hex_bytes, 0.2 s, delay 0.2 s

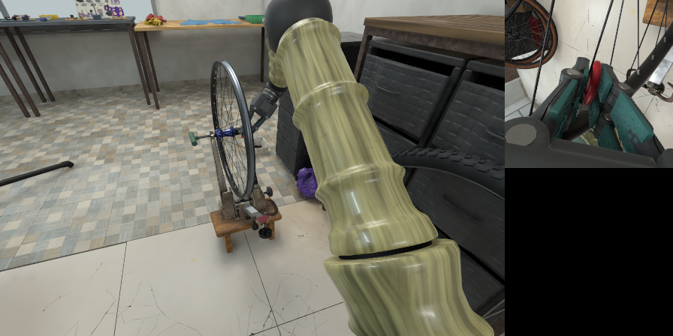R -24 418 808, -57 70 -44, 78 63 -2, 12. Base. Head -33 36. Camera 1040, 0 59 81, 100 0 0

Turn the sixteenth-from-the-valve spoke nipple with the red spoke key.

7FF8098039DD7F37FAF16800800800800800
